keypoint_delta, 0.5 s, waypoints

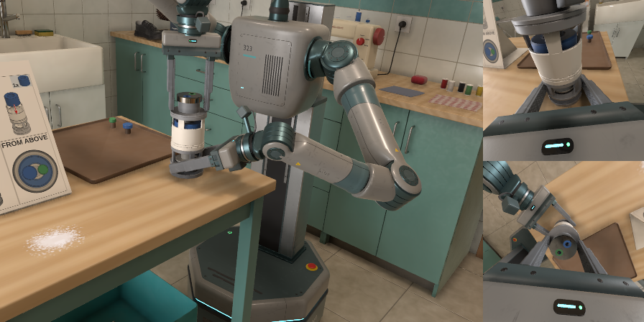R -102 296 1036, 0 100 0, -97 0 -22, 72. L -108 447 1040, -84 41 35, 38 0 92, 83. Base. Camera 473, 3 38 92, 100 -8 0

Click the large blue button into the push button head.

R500477501499501500499501500 L500500500496500490503500509 B500500500
